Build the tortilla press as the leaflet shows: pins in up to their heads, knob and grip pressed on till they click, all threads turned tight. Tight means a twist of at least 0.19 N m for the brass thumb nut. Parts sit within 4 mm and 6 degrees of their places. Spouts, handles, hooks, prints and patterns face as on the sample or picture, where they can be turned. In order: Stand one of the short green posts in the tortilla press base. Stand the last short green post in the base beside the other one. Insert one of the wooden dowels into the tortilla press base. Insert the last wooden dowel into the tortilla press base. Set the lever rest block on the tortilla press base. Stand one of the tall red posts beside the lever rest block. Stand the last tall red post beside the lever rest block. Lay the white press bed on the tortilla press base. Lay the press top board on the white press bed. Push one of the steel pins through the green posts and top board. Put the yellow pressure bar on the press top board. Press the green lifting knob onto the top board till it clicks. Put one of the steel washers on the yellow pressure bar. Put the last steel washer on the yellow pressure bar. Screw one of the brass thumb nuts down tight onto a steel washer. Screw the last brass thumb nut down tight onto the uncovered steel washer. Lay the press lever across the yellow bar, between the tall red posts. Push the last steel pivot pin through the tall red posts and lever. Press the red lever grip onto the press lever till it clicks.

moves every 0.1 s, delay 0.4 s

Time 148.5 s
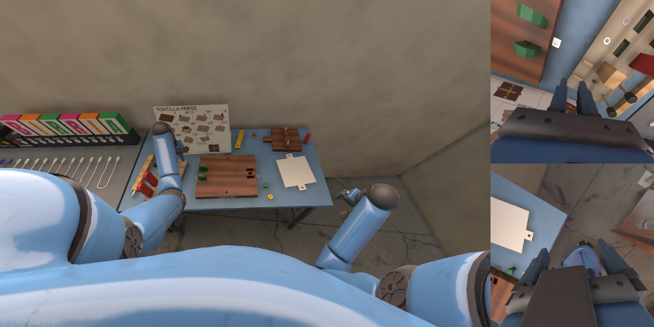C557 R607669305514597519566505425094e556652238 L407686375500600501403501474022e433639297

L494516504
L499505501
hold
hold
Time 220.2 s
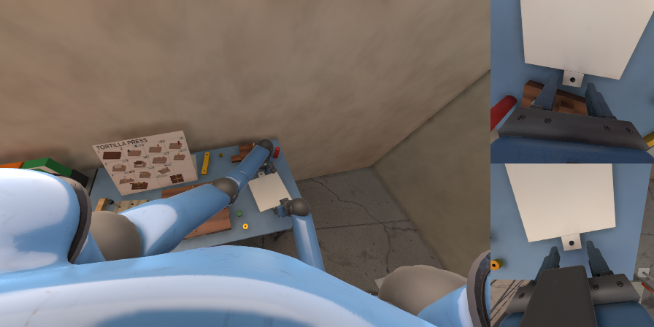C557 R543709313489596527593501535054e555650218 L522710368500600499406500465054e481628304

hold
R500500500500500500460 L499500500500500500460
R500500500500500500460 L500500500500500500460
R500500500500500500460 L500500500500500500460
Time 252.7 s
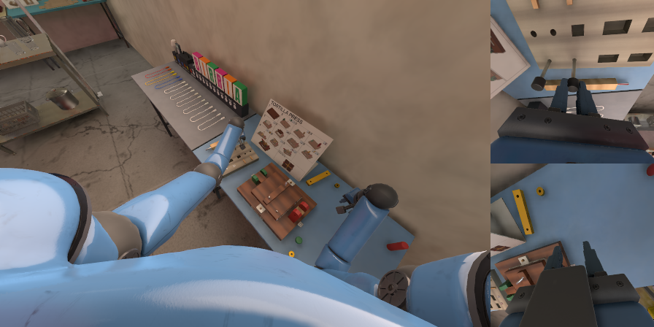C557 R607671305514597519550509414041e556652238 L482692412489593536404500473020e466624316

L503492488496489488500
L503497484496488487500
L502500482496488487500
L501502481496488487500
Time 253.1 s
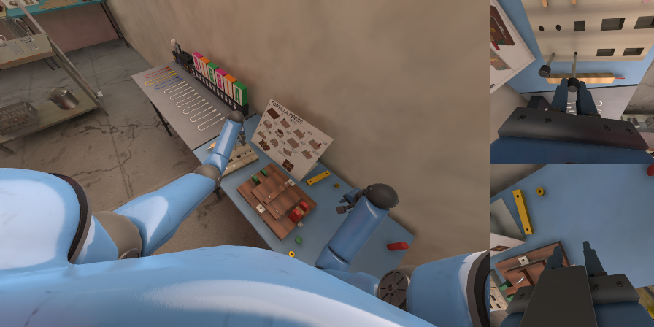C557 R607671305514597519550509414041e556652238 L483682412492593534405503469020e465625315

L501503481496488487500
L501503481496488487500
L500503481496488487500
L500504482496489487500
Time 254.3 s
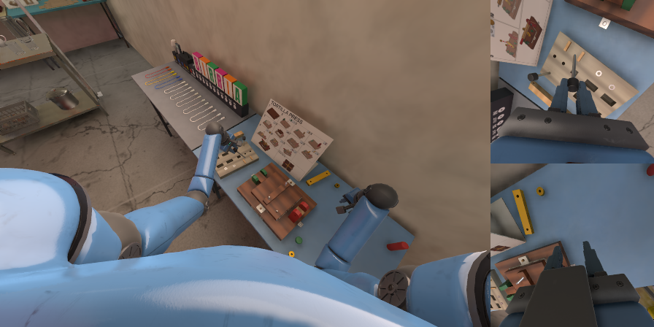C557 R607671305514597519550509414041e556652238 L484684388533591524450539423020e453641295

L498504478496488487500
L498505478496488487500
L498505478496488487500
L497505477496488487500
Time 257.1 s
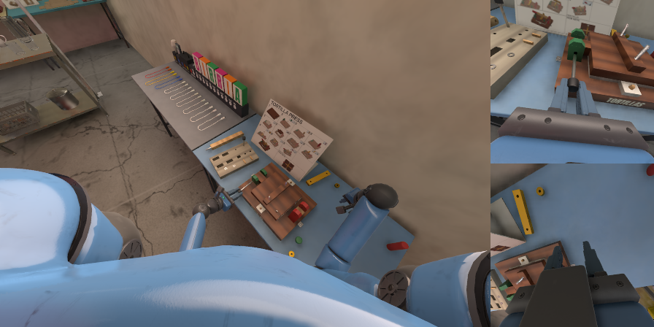C557 R607671305514597519550509414041e556652239 L492703335570543558564500423020e446648227

L504500504
L505500505
L505500505
L505500506
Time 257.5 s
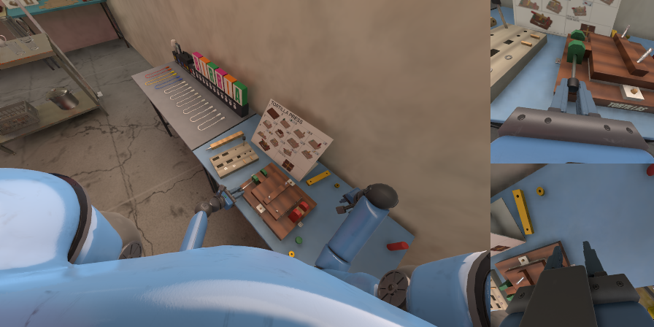C557 R607671305514597519550509414041e556652238 L494703337570543558564500423020e445649229

L505499506
L506499506
L506499506
L506500506
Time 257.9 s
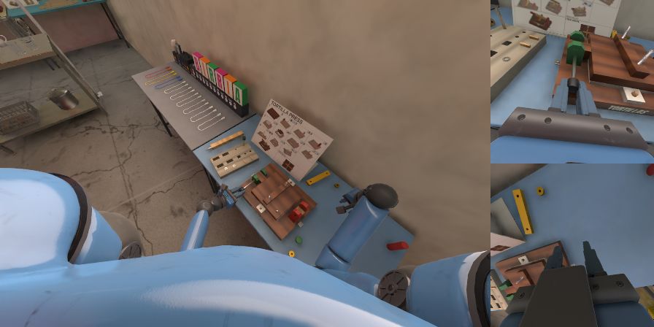C557 R607671305514597519550509414041e556652239 L496703338570542558564500423020e445649230

L505500506
L505499505
L506499506
L507499506
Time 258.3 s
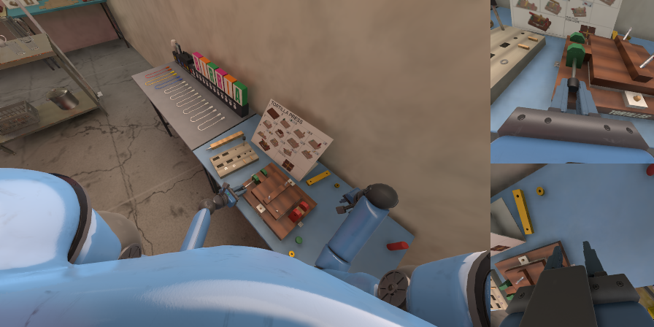C557 R607671305514597519550509414041e556652239 L498703340570543557564500423020e444650232

L506500506
L506500506
L506499506
L506499506
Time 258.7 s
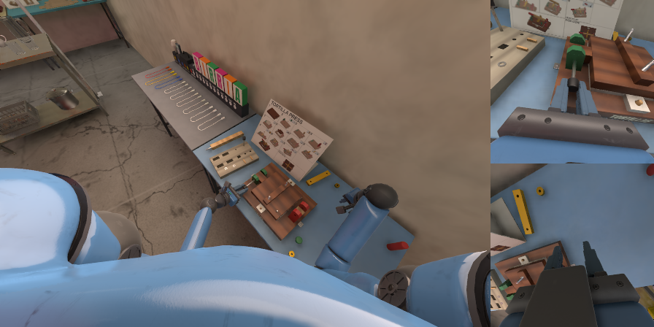C557 R607671305514597519550509414041e556652239 L499703341570543557564500423020e444650234

L506500506
L506500506
L506500505
L506499505
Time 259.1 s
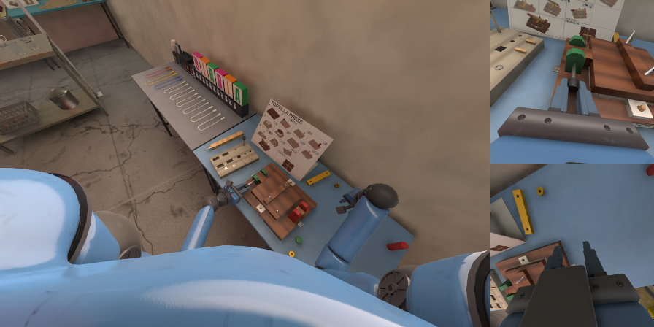C557 R607671305514597519550509414041e556652239 L501703343570543558564500423020e444651236

L506499506
L506500506
L506500506
L506500506
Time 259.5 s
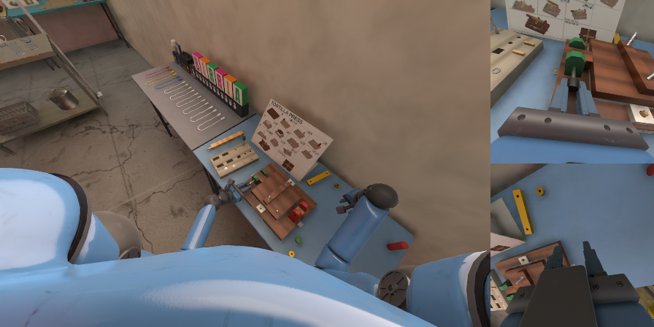C557 R607671305514597519550509414041e556652239 L503703345570543558564500423020e444651238

L506500505
L505500505
L506499506
L506499506
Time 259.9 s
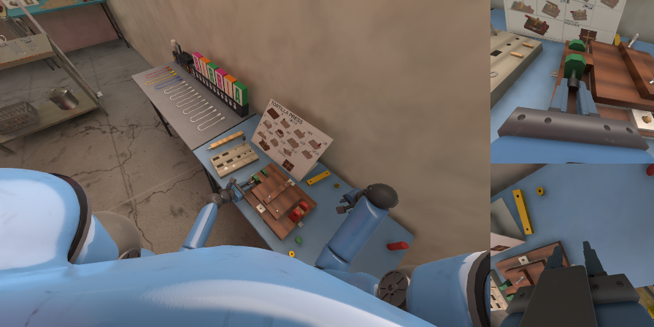C557 R607671305514597519550509414041e556652239 L505703346570543558564500423020e444651240

L506500506
L506500506
L506500506
L506500506
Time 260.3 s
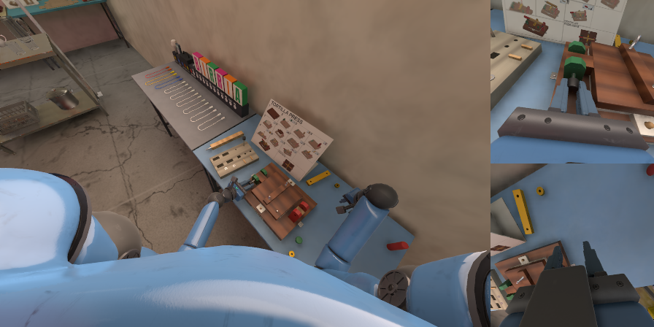C557 R607671305514597519550509414041e556652239 L507703348570543557564500423020e444651242

L506500506
L506500505
L506500506
L507500507
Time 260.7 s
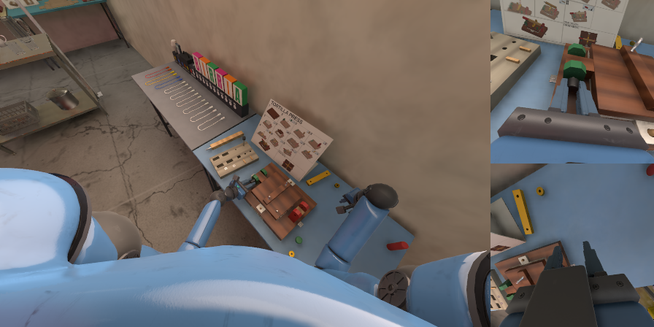C557 R607671305514597519550509414041e556652239 L509703349570543557564500423020e445652244

L508500508
hold
L502501502
hold
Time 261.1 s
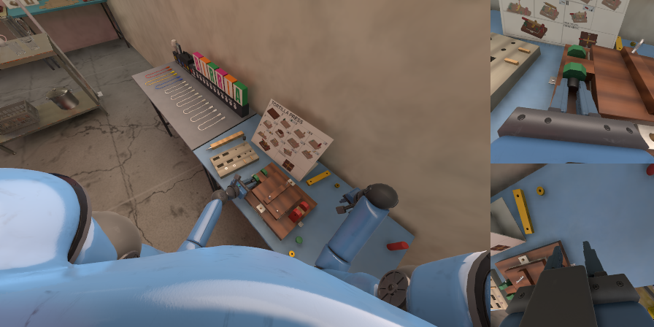C557 R607670305514597519550509414041e557652239 L511703351570543558564500423020e446652246

hold
hold
hold
hold
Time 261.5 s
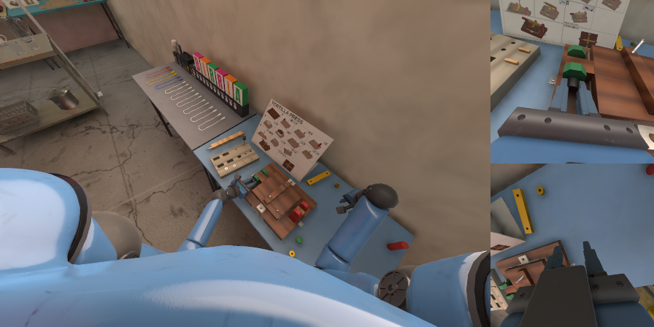C557 R607670305514597519550509414041e557652239 L511703351570543558564500423020e446652245

L501499501
L499499499
L498499499
L498499499500500500514
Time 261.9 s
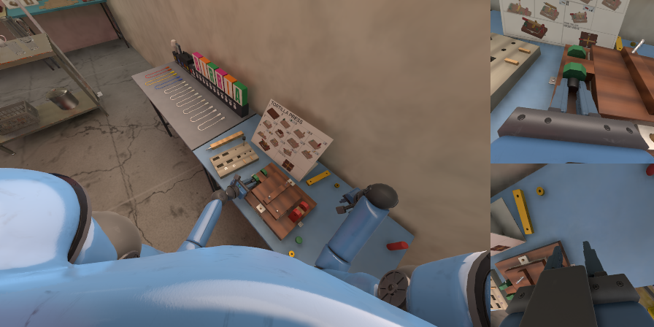C557 R607670305514597519550509414041e557652239 L510703350570543558564500423020e445652245

hold
hold
hold
hold
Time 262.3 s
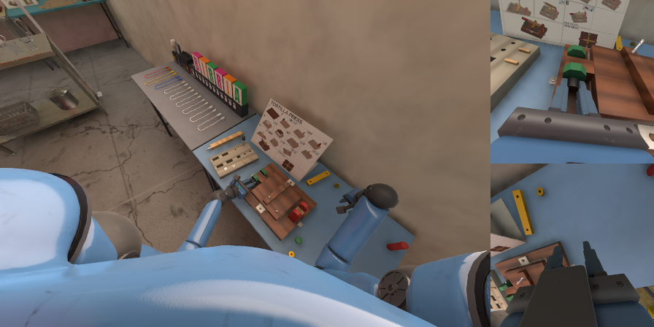C557 R607671305514597519550509414041e556652238 L509703349570543558564500423020e444652243

hold
R500501502500500500504 L499499499
R500507512499500501500 L492495493
R501513524498500502500 L483490486500500501500
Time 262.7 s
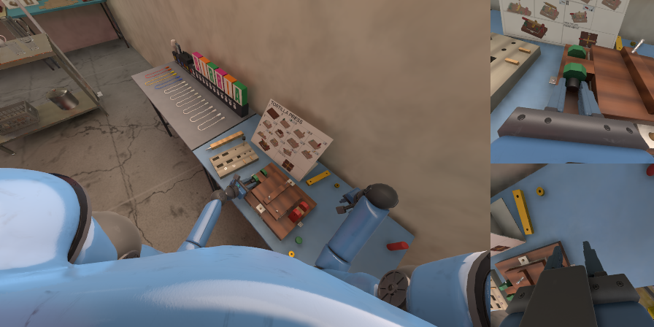C557 R607671305514597519550509414041e556652238 L509703350570543558564500423034e445652244

R501517535497501502500 L471486483497499506500
R501519543496501503500 L461484484493497511500
R501519546496501503500 L455484487491497514500
R501519546497501503500 L451484490491497515500
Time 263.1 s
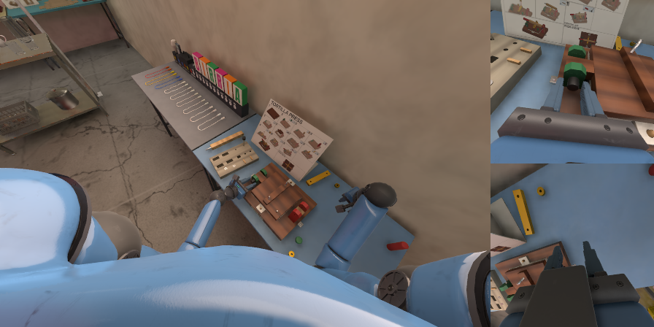C557 R607672308514597518550509414045e557652240 L508701348570543558564500423034e444651242

R501519546497501503500 L448484493491496516500
R501519546497500503500 L448483495490496516500
R501521545497500503500 L447483496490496516500
R501522544497501503500 L447483497490497516500
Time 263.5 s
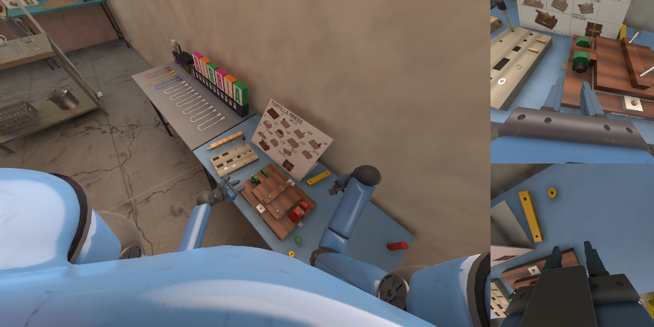C557 R608680325510599512548506413045e564650253 L492695341561557555566503425034e444649231

R501525540497501503500 L449483497491497515500
R501527536497501503500 L450484497491497515500
R501528526498501502500 L449484497491497515500
R500527516498500502500 L448482497491496516500
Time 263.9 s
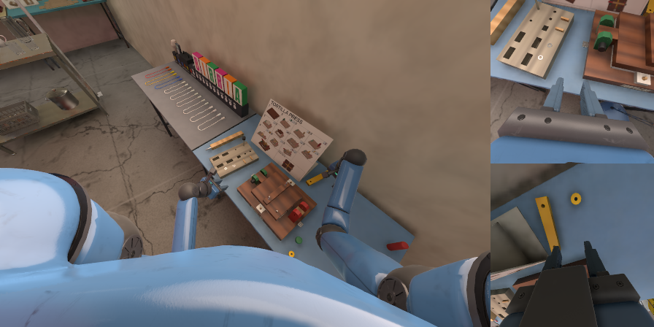C557 R608690346505600506547503412045e571644271 L469687338542577549569508428034e449649230

R500518507 L447481496490496516500
L447481496490497516500
R500500499 L453483496491497514500
L461485496493498511500
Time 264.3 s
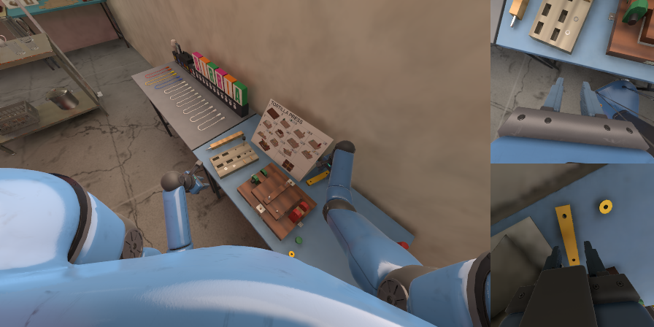C557 R608702361501600501546500411045e576633287 L446680337521590539569514429034e450651239

L477491498496499507500
L492497500
hold
hold
